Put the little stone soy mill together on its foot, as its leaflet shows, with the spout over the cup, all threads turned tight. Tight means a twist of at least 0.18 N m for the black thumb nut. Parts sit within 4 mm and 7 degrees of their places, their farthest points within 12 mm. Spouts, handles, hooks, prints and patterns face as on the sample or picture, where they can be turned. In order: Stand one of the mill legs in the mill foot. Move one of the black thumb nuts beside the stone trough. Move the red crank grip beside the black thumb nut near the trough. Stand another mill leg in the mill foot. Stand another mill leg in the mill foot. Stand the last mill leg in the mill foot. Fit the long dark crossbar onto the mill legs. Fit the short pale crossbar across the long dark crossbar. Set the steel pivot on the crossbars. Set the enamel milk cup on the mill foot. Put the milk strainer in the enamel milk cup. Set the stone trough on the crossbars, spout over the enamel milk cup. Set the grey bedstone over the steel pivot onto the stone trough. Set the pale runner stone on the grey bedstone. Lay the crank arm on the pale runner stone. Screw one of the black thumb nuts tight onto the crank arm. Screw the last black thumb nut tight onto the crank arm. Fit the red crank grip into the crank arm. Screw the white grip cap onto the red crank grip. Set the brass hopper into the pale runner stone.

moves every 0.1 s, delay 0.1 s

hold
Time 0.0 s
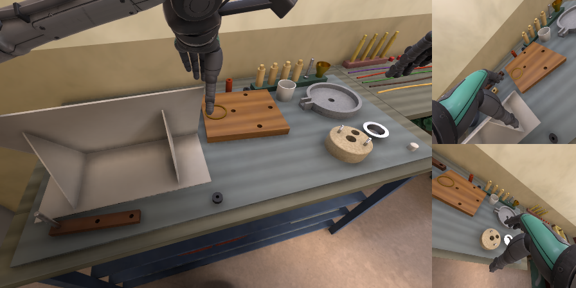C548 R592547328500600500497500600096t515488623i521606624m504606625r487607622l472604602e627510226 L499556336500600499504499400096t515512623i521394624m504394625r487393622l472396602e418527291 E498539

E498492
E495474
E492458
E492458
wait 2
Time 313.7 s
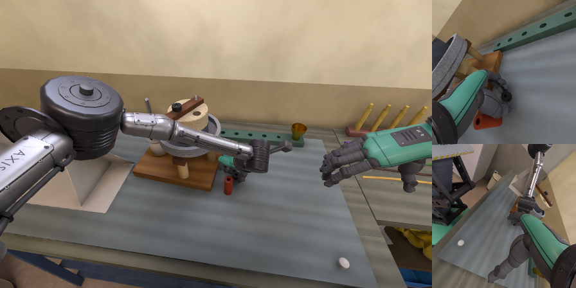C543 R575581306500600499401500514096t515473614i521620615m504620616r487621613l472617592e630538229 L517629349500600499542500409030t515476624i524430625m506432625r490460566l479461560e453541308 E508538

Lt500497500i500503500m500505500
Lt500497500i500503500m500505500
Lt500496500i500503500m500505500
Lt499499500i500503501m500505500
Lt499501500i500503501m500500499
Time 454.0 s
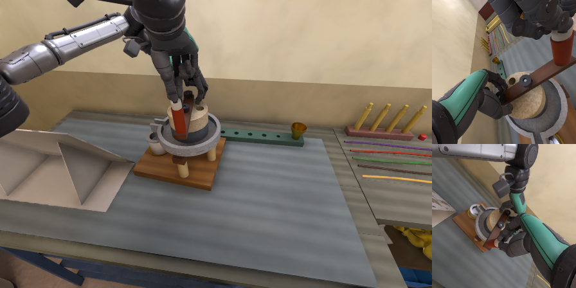C543 R480549342501599487497513599001t513536624i523549624m506556626r490540563l479540557e555497284 L481573376501600502400501501038t515480624i524427625m506426625r490460566l479461559e422530305 E508538

Lt500501501
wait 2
R500513503499500500500
R500514503
Lt501502500
R500515503499500500500
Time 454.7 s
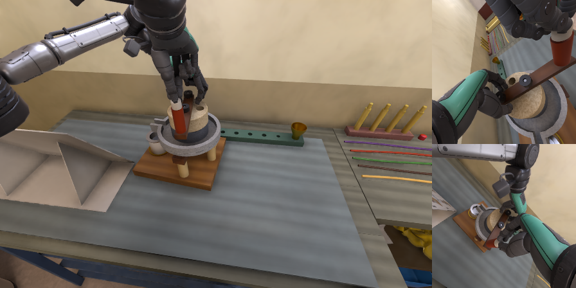C543 R480549343500599486497514599001t513536624i523549624m506556625r490540563l479540557e556498284 L481573376500600502400500501038t515479625i524426625m506426625r490460566l479461559e422530305 E508538

hold
R500515504t503510498i500498500
R500515504499500499500
hold
hold
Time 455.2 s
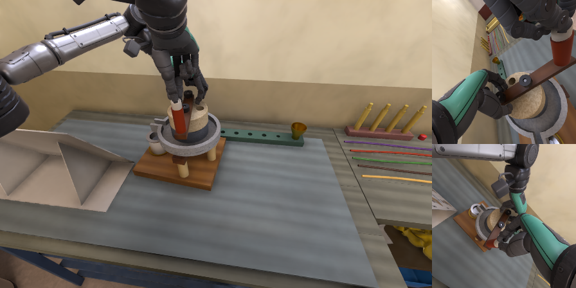C543 R480549343500599485497515599000t513536625i523548624m506555625r490540563l479540557e556498285 L481573377501600502400501501038t515480624i524427625m506426625r490460566l479461559e422530305 E508538

R500512502501500500500 L499509503500500500500
R500509500503500500500 L499508502
R499505499504500500500t503505499i500504501m500499499 L499507502t502502501
R499502498505500500500t502495499i501512501m501507499r500500502l500499501 L499505501
R500499498506499500500t502489500i501519502m500511499l500500502 L499504501
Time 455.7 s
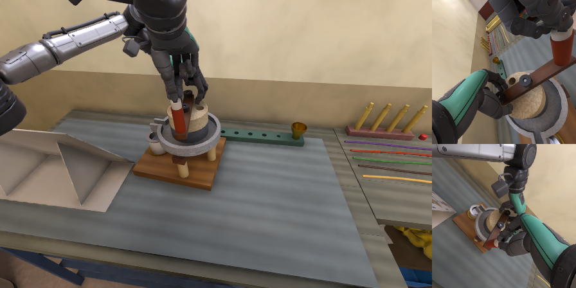C543 R480549341500599489497511599001t513538624i523550625m506557626r490540563l479540557e557497283 L481573376501600502400500501038t515480624i524427625m506426625r490460566l479461559e422530304 E508538

R501497498507499500500t502486501i501514500m500512500l500500502 L499503500
R501496498507500501500i500512499m500507500r500500501l500500501 L499503499500500499500
R501498498505500501500t500496500i499505499 L500502499i500501500
R501499498503500500500i500503500 Lt500502500
Lt500502500
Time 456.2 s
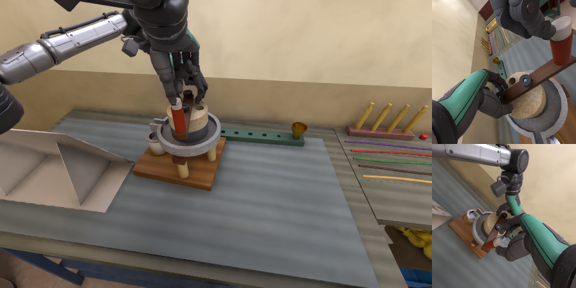C543 R481547340499600499497501600029t515525625i524568625m506568625r490540566l479539559e560494281 L481573375501600502400501501039t516480625i524426625m506426625r490460566l479461559e421530303 E508538

hold
R500501501
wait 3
Lt499501500
hold
R500500499
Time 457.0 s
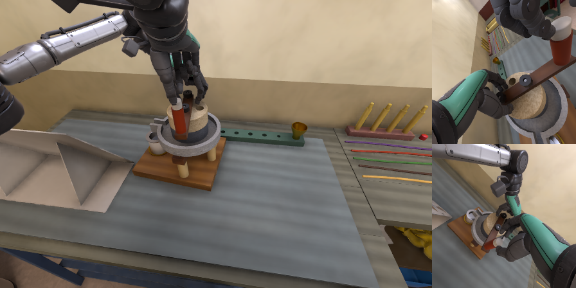C543 R481547340499600500497500600029t515525624i524569625m506568625r490540566l479539559e560493281 L481573375501600502400501501039t516480625i524427625m506426625r490460566l479461559e421530303 E508538

hold
Lt499500500
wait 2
R500503500
R501507500
R501509500
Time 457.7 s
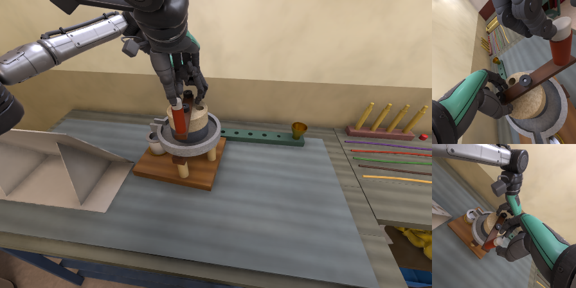C543 R481548340499600500497500600029t515525624i524569625m506568625r490540566l479539559e560493281 L481573375501600502400501501039t515480624i524427625m506426625r490460566l479461559e421530303 E508538

R500510501t500503500i500497500m500498500
R500509501t500505500i500495500m500496500
R500507500i500495500 Lt499500500
Rt500504500i500495500m500496500
R500501500t500504500i500495500m500496500
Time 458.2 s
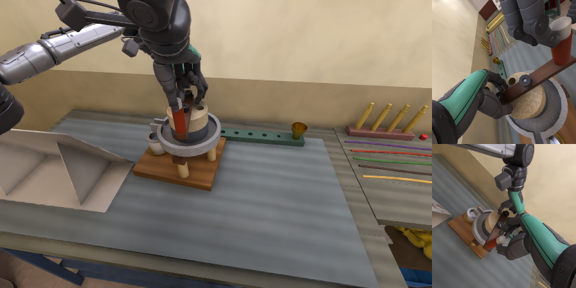C543 R481552340499600500497500600021t515529624i524564625m506565625r490540566l479539559e561495282 L481573375501600502400501501039t515480624i524427625m506426625r490460566l479461559e421530303 E508538

Ri500495500m500496500
Rt500499500i499499500m500496500
Rt500503499i499497499m500499500
Rt500506498i499496498m500499499r500501498l500500498
Rr500500497
R500498500i499496499m500498499l501500497
R500497500r500500497
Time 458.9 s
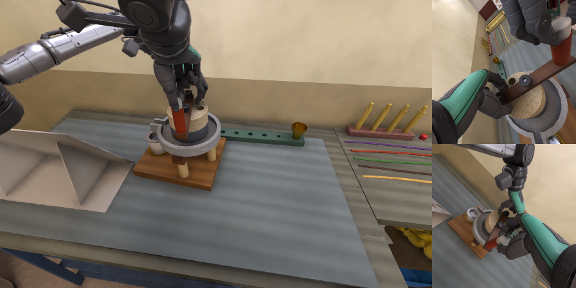C543 R481553340499600500497500600016t515531624i524561625m506562625r490541564l479539558e561495282 L481573375501600502400501501038t515480624i524427625m506426625r490460566l479461559e421530303 E508538

R500496500l500501498
Rr500501498l500501498 Lt500499500
hold
hold
hold
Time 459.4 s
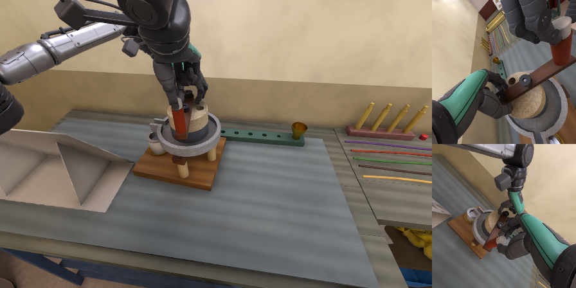C543 R481552340499600500497500600016t515531624i524562626m506562625r491541561l479540555e561495282 L481573375501600502400501501038t515479624i524427625m506426625r490460566l479461559e421530303 E508538

Lt499500500
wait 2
R500500500t501509498i499494498m500496498r499501498l500500499 L500500500t500507500i500494500m500495500
R500501500t501510498m500495498l500501498 L500496500t500509500m500494500
Ri499494498r499501497 L500490500t500510500
Rt501511497r500501497l500501498 L500483500t500503500e501490498
L498480499t500499500
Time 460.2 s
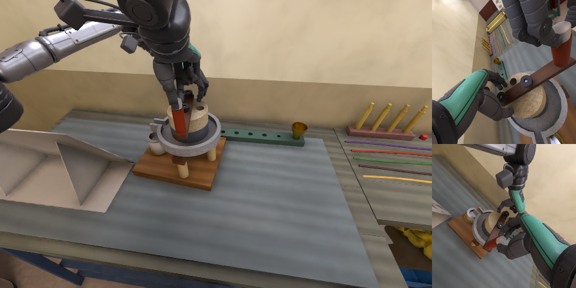C543 R481552340499600500497500600015t515531624i524561625m507561625r490542558l478541553e561495282 L481570375501600502400501501052t515488624i524421625m506421625r490460566l479461559e421529303 E508538

Rr500501498l500500498 L495478498
L484478494
L474477490t500502500i500497500m500497500
L468481487t500505500i500495500m500495500
L470486487i500495500
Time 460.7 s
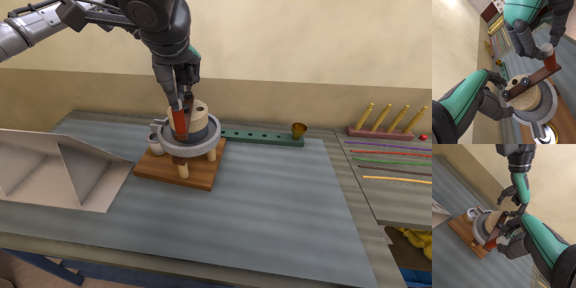C543 R481552340499600500497500600015t515531624i524561625m507561625r490543556l478541551e561495282 L473559373501600502400501501053t515487624i524420625m506419625r490460566l479461559e417525301 E508538

R498501500500502500500 L473491488499497500500e476497485
R495501500500503500500 L473494487499494500500e473496482
R492500500500505500500 L466494482499490500500
R489500501500506500500e486504503 L457494478499486500500
R487500501500507500500e485507505 L451494474499484500500
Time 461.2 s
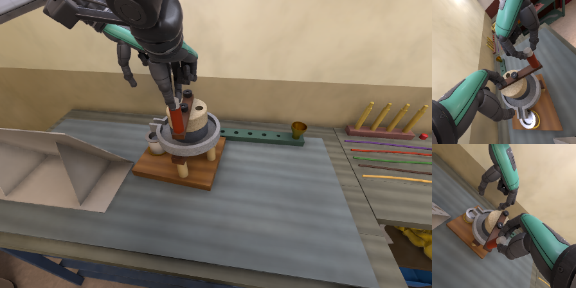C543 R479552340499600500501500600015t514531624i524561625m507561625r490543556l478541551e558495282 L459555365501600502400501493060t515491624i524416625m506416625r490460566l479461559e401523291 E508538

R487500501500508500500e484508505 L451496472499484500500
R489500502501507500500e485508504 L458498474499486500500
R492500502501506500500e488507503 L466498478499489500500
R495500502500504500500e492507503 L477499485499492500500
R496500502e495507503 L486499491499495501500
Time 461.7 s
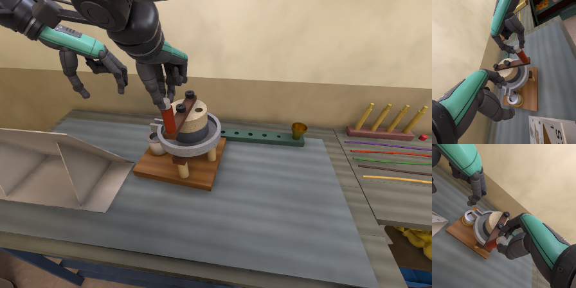C543 R474552341500600500515500599015t515531624i524561625m506561625r490543556l478541551e551499284 L435553351501600501406501466060t515491624i524416625m506416625r490460566l479461559e384526272 E508538

R497500501500501500500 L493500496
R499500501
L500500500500500500500
hold
hold
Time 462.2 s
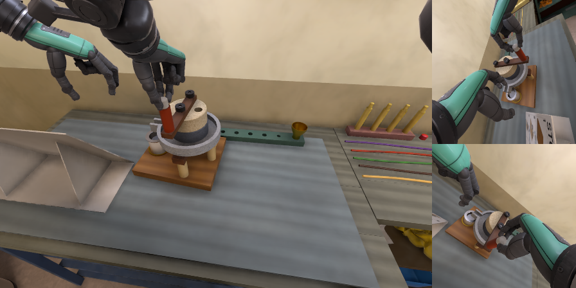C543 R473552341500600500516500599015t515531624i524561625m506561625r490543556l478541551e549500284 L433553349500600501407500463060t515491624i524416625m506416625r490460566l479461559e382527268 E508538

hold
hold
L499500501
hold
hold
Rt502510497i500495499m499496498 L500500501
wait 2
Rt502508498i499497499m500497499
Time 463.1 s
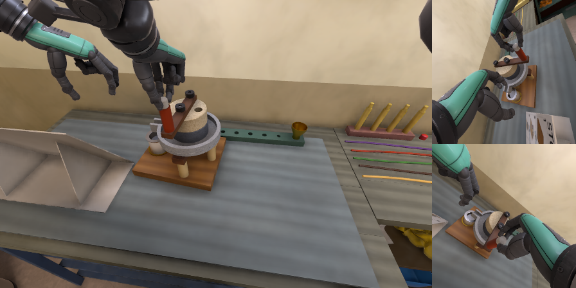C543 R473552341500600500516500599015t515531624i524560626m506561624r490543556l478541551e549500284 L432553350500600501407500463060t515491624i524416625m506416625r490460566l479461559e382527268 E508538

R500499500t501503500i499499500m500499500e502505503
Rt500499500i500501500m500501500e503507504
R500498501t500499500i500502500m500501500e503508504
R500492500t500498500i500502500m500502500e503507503
R501485501t500498500i500503500m500503500e501506503
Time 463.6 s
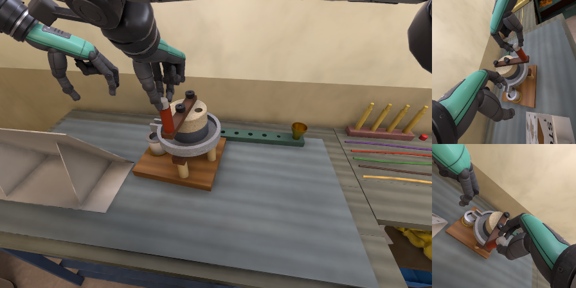C543 R474552341500600500516500599018t515529625i524561626m506562625r490543556l478541551e550503286 L432553350500600501407500463060t515491624i524416625m506416625r490460566l479461559e382527268 E508538

R505478502t500495500i500507500m500506500r500499501l500499501
R511476505t500499500i500503500m501502500r500499502
R521485510500501501500t500494500i500507500m501506501r500498506l500499504
R531498515500502500500t501490500i500510500m501511501r500499504l501499504
R539512519500502500500t500485500i499515500m500516500r500498504l501499506
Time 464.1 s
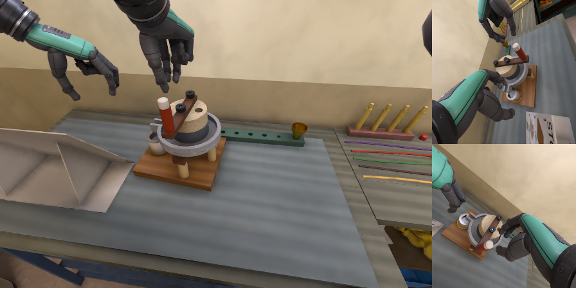C543 R480543344499600500517500599030t514524625i524569626m506568625r490541560l478540553e554503286 L432553350500600501407500463060t515491624i524416625m506416625r490460566l479461559e382527268 E508538

R542521520t500483500i499517500m500518500r500498503
R543527521500502500500r500499503l501500504e533513502
R542528520e530511500
R541528520500502500500r500500502
R541527519500502500500r500500502
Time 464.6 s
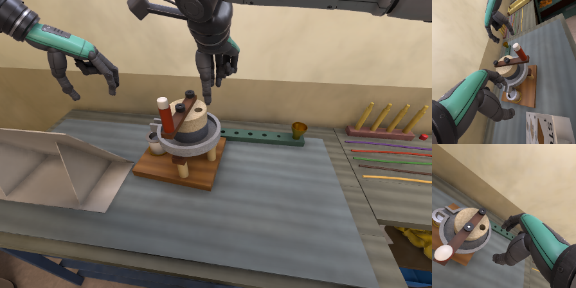C543 R502555355499600500520500598067t515506625i523588626m507588626r490540564l479539559e570508287 L432553350500600501407500463060t515491624i524416625m506416625r490460566l479461559e382527268 E508538

R542528520r500501501
R542528520500502500500r500501501
R541528520500502500500e520514497
R541528520500502499500e518513496
R541528520500502500500e517514496
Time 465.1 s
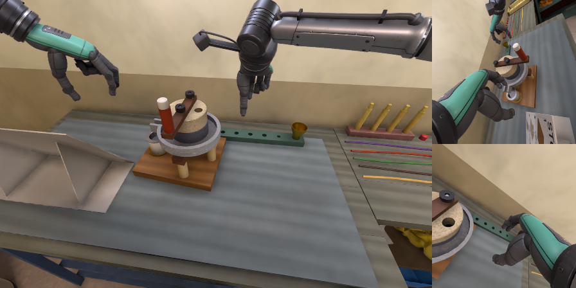C543 R523570365499600500523501597068t515505625i523588626m507588626r490540566l479539559e583516286 L432553350500600501407500463060t515491624i524416625m506416625r490460566l479461559e382527268 E508538

R541528520500502500500e514514497
R542527520
R541528520501502500500
R541528521501502500500
R541528521500502500500
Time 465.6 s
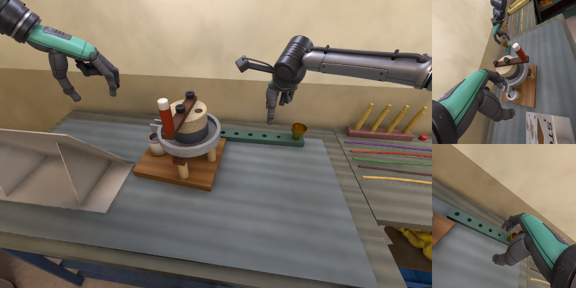C543 R545585376499600500526500596068t515505625i523588626m507589626r490540566l479539559e590525285 L432553350500600501407500463060t515491624i524416625m506416625r490460566l479461559e382527268 E508538

R541528520500502500500
R541528520501502500500
R541528519501502500500e498514502
R540527519500502500500e493515504
R535523517
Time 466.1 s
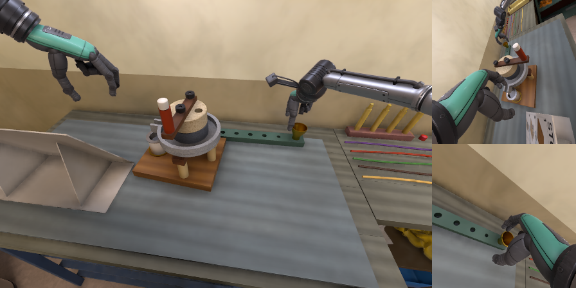C543 R567600387499600499530501596068t515505625i523588626m507589626r490540566l479539559e591534285 L432553350500600501407500463060t515491624i524416625m506416625r490460566l479461559e382527268 E508538

R528519514501501499500
R519512510501501499500
R511508506
R506503503
hold
